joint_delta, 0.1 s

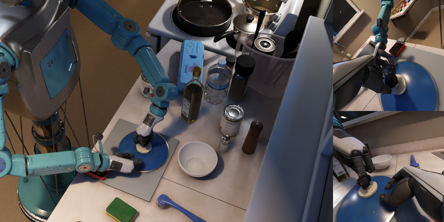R joints 14 39 -38 97 36 -22 66, 481 -143 39, 17 76 -62, 98 -22 1, 9, tips 18 29 124, 16 64 124, 6 44 73. L joints 72 -7 -84 34 108 -64 -76, 493 -79 79, 0 0 -100, 25 97 0, 11, tips -3 -29 124, 34 -64 126, 6 -44 70. Torso joints 444. Camera 814 -1000 1448, -16 61 -77, 94 33 6

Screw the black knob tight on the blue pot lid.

R501496496494498497498504t497497501i499503501m500500500 L500496501491502497494503t498502500i501497500m500500499
